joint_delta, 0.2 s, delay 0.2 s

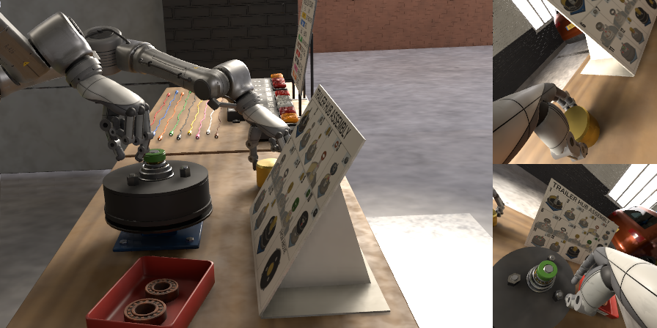R joints 123 50 -99 129 82 -81 123, 559 -49 182, 0 0 -100, 94 -34 0, 11, tips 15 31 133, 17 68 134, 7 48 69, -11 46 62. L joints 89 57 -92 77 98 -39 9, 817 273 42, 1 0 -100, -87 49 0, 66, tips 12 -10 134, 26 -92 135, 7 -93 136, -11 -43 71. Torso joints 544. Base. Camera 791 -1102 487, -2 95 -30, 100 1 -4

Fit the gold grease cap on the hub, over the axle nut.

R446735485546426684100528t497481501i499522501m500500509r500497509 L499498502495504498495481t502475497i499513499m500513498r500500498 B500500500
